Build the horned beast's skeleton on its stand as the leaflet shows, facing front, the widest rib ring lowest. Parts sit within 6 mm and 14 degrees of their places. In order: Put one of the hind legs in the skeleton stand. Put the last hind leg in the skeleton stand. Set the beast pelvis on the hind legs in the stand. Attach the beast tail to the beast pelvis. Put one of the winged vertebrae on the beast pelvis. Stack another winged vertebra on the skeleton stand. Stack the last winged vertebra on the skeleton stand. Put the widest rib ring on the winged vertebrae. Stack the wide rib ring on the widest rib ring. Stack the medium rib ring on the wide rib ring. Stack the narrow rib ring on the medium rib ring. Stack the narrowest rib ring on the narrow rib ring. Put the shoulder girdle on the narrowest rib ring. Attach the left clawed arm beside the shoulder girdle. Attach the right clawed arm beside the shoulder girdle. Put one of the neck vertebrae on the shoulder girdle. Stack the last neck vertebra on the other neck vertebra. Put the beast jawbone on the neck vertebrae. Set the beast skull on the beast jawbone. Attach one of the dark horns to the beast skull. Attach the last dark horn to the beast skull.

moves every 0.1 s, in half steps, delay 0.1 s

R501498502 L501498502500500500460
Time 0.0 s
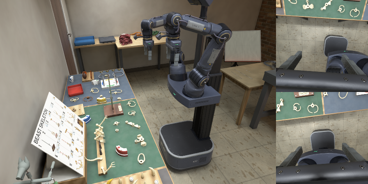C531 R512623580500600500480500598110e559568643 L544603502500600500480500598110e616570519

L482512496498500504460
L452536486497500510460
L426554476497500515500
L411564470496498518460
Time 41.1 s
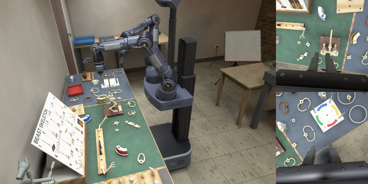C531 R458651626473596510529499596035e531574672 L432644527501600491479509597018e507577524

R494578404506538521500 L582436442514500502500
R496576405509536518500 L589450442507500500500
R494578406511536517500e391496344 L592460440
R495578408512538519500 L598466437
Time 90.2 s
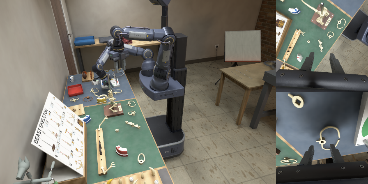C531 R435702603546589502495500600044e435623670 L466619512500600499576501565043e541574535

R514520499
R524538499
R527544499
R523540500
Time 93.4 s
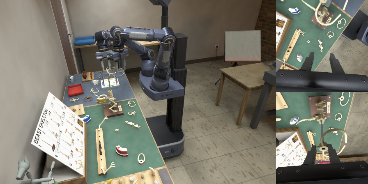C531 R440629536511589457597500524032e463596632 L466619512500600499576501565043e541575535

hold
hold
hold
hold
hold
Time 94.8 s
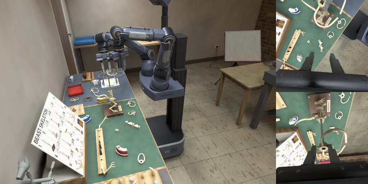C531 R440632536511589455597499523032e462596633 L466619512500600499576501565043e541575535

R502556503
R502570503
R502578503e476516511
R502582503e476522508
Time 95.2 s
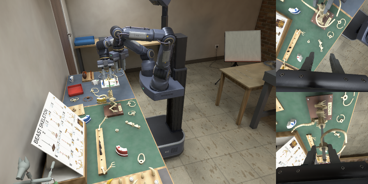C531 R440646536511589455597499523032e459597636 L466619512500600499576501565043e541575535

R502582503e480522503
R502574503e483520501
R502562503
R502538503
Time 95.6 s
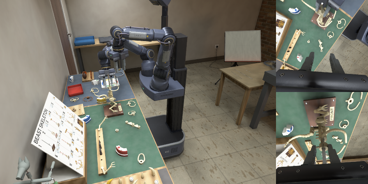C531 R440663536511589455597499523032e455601637 L466619512500600499576501565043e541574535

R502512503
R502502503
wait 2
R502502503500500500510
R502502503500500500509
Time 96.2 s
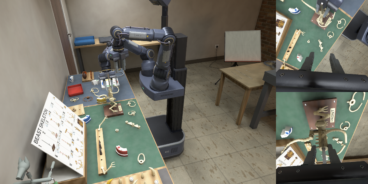C531 R440666536511589455597499523032e454603637 L466619512500600499576501565043e541574535

hold
hold
hold
hold
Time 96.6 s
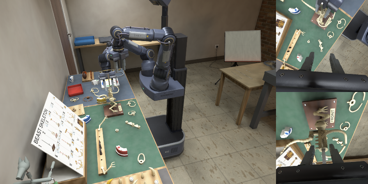C531 R441667536511589455597499523041e454603637 L466619512500600499576501565043e541574535

R499478511
R493448528
R479446551498498501504
R458478580497496500500
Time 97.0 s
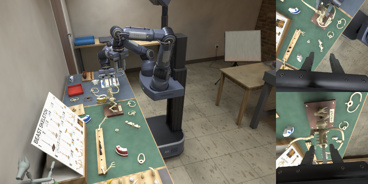C531 R439660540511589455597499523041e454600640 L466619512500600499576501565043e541574535

R442512595493496498500e466504587
R436534597492494496500e460520589
R438544593493494498500e464528581
R436548591492494499500
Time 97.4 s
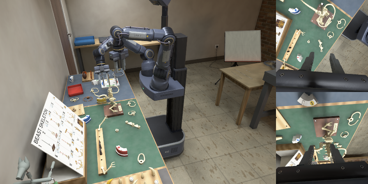C531 R426664560514586451596499527045e448600658 L466619512500600499576501565043e541574535

R438548593492494499500
R434548595492494496500
R436548594492494496500e475550569
R438548593493494498500e479554564
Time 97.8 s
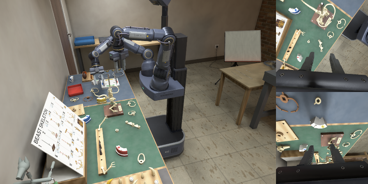C531 R412675580518582446595499531045e442607674 L466619512500600499576501565043e541574535

R436548594492496499500
R436548594492496496500
R435546593492494496500
R436548591493494498500
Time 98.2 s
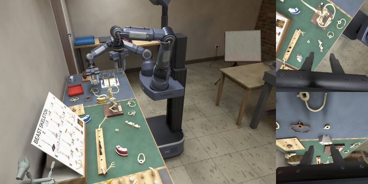C531 R397686601522578442594499535045e438619688 L466619512500600499576501565043e541574535

R438548593493494498500e487570525
R438548590493494498500
R449550574493496498500
R469550541494498499500
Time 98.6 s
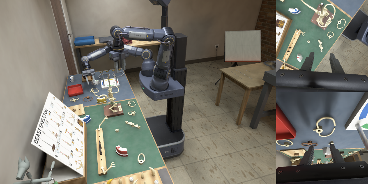C531 R383696620526574439592499539045e435634693 L466619513500600499576501565043e541574535

R488536514497498500500
R498516501
R502502499
hold
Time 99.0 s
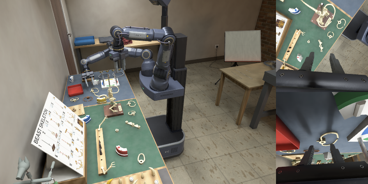C531 R380703624528573437592500540045e434642692 L466619512500600499576501565043e541574535

hold
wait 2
R502498499
hold
R502498499
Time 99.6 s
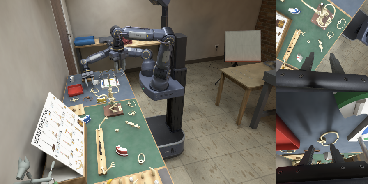C531 R380703623527573438592500540045e434641692 L466619512500600499576501565043e541574535

hold
hold
R507514482
R513532465
R518540461
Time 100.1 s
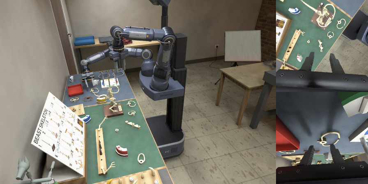C531 R381705621527573437592500540045e434642691 L466619513500600499576501565043e541574535

R516534468
R510522480
R507510492500500500460
R504502499500500500460
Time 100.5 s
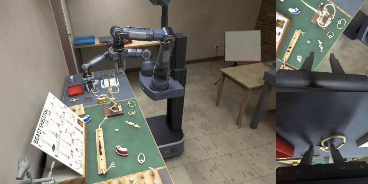C531 R383712615527573438592500540045e433645688 L466619512500600499576501565043e541574535

R503498500500500500460
R501498502500500500465
R502492499
R508466494
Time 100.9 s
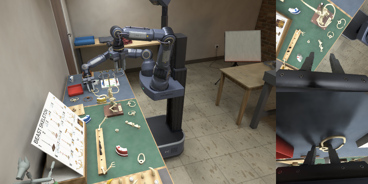C531 R384712614528573438592499540032e433645688 L466619512500600499576501565043e541574535

R518436484e507462512
R535418463498502501500
R552412443500504500500
R562412433500506500500
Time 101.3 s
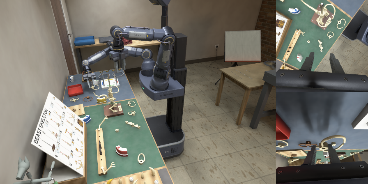C531 R389698608527573437592500539032e434637690 L466619513500600499576501565043e541574535

R562414430
R562418433500504500500
R562418433500504500500e517446482
R563416431500504500500
